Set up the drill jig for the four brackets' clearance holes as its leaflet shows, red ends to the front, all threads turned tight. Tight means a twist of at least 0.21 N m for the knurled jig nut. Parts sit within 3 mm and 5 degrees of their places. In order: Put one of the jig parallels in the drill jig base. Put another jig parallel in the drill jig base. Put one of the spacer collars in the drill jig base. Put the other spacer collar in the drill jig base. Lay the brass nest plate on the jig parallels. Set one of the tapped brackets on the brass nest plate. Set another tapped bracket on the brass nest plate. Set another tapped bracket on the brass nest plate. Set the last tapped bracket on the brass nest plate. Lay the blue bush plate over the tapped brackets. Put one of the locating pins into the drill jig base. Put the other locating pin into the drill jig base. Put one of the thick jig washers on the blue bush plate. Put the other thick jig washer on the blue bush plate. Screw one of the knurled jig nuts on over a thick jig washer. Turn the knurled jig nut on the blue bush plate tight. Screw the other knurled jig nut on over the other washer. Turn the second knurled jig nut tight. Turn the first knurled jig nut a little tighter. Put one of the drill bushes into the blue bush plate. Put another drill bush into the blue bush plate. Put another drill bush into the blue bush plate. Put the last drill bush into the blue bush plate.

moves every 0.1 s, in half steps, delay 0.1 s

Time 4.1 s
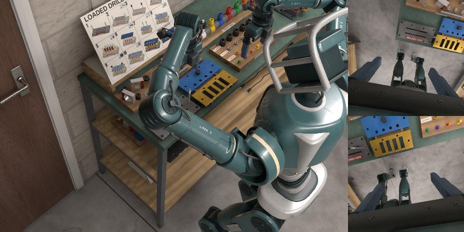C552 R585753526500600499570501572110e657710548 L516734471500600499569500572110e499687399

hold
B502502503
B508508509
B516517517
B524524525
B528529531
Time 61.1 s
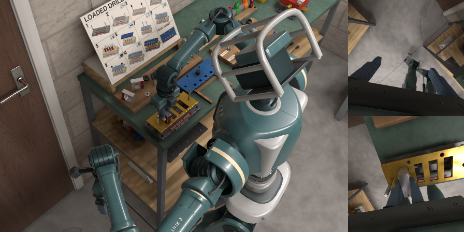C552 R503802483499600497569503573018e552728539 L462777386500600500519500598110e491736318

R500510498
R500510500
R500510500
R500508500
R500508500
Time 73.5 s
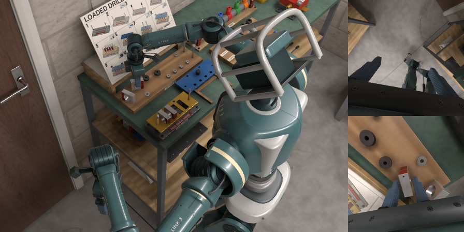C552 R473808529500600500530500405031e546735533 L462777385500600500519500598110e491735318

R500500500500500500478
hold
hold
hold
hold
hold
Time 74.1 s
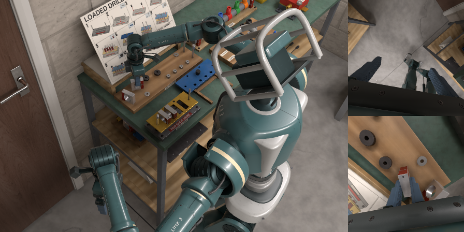C552 R473808530500600500530500405018e546735533 L462777385500600500519500598110e491735318

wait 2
R500480500
R502456496
R511434491500506500500
R524424484500514500500
R535432473498524500500
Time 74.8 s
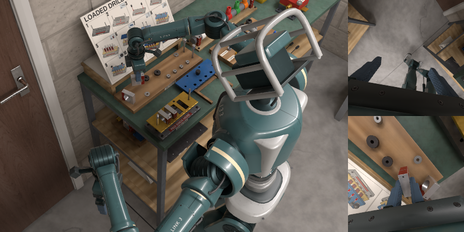C552 R474797528499600500527500404018e548730535 L462777385500600500519500598110e491735318

R544448464498534500500
R550466461500536498500e536466520
R553478457500536498500e534472518
R555488453498538500500e534480518
R557494454498538500500e533482515
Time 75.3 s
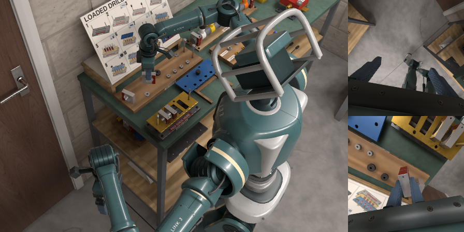C552 R488786518499600500495500400018e557720541 L462777385500600500519500598110e491736318

R559500454498536498500
R557502454498536498500
R557506454500538500500
R557510456500538500500
R553518455500538498500
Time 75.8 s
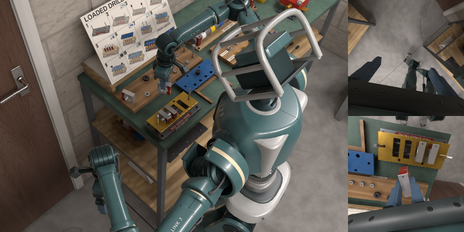C552 R504787505499600499461499408018e566717545 L462777386500600500519500598110e491736318

R548528459498538498500
R540538466498534500500
R529544477500530500500
R515538487500522500500e494510499
R505526494500514500500
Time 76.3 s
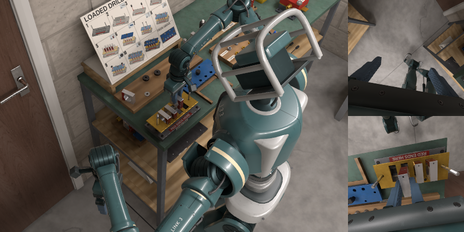C552 R515796496500600499434499425018e568719546 L462777386500600500519500598110e491736318

R500512500
hold
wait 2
R500502500
R500506500
R500508502
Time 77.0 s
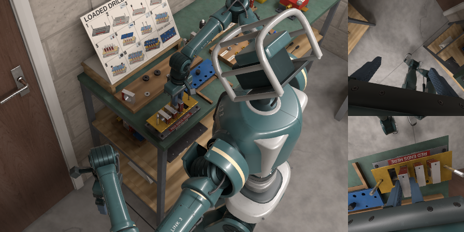C552 R515799496500600499431499427018e567720546 L462777385500600500519500598110e491736318

R500508502
R500510500
R500510500
R498508500
R498508500
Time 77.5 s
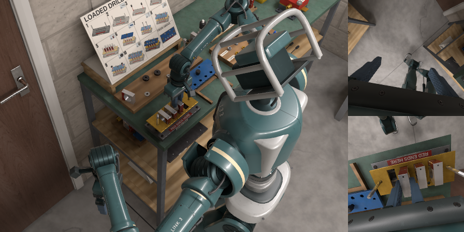C552 R515801496500600499431499427018e567721546 L462777385500600500519500598110e491736318

R500510500
R500510500
R500510500
R500510500
R500510500
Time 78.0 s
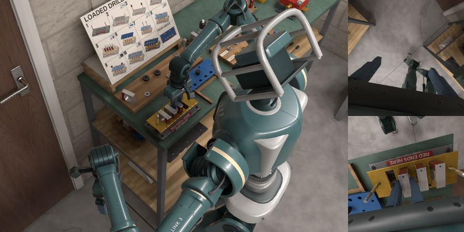C552 R515804496500600499431499427018e566723546 L462777386500600500519500598110e491736318

R500510500
hold
R500502500
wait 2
R500502500500500498510
R500502500500500498506
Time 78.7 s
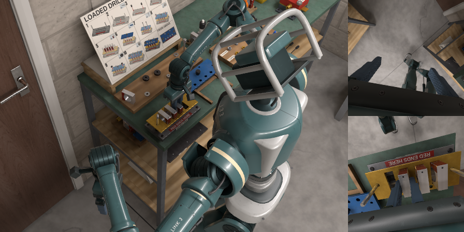C552 R515806496500600499431499427018e566724546 L462777385500600500519500598110e491736318

R500502500500500500500
hold
R500490500
R498470500
R483452506500498500500
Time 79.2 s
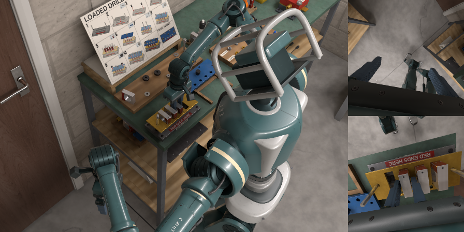C552 R515805496501600499431499427024e565724546 L462777386500600500519500598110e491736318

R456442514500494500500
R431448521500490500506
R415466527500486500500e458488476
R404482530500486500500
R402492530500486502500
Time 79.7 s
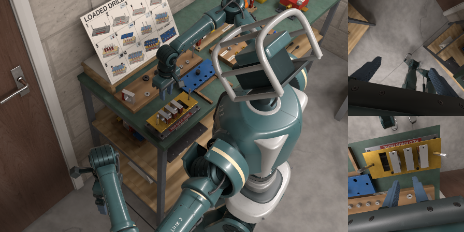C552 R501793501501600499437500423030e561719543 L462777385500600500519500598110e491736318

R403500528500486502500
R402504530502486502500
R407510529502486502500
R417518526500486500500
R438524520500490500500
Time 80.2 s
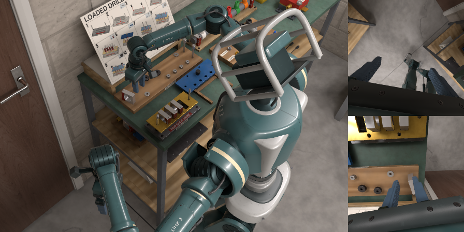C552 R474793508500600499447499415030e545724532 L462777385500600500519500598110e491736318

R465528512502494502500
R485524507502496502500
hold
hold
R500500500
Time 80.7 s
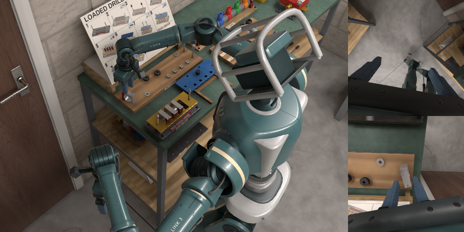C552 R465798511500600499453499412030e538729525 L462777386500600500519500598110e491736318

hold
R500506500
R498518502
R498532502
R500540500
R500536498
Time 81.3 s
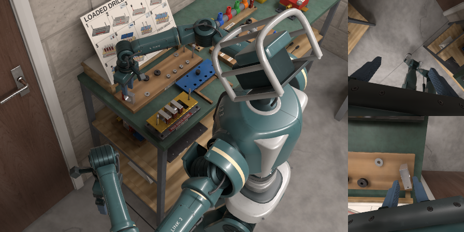C552 R465802512500600500452499412030e538731524 L462777385500600500519500598110e491736318

R500526500
R500514500
hold
hold
R500500500500500498478
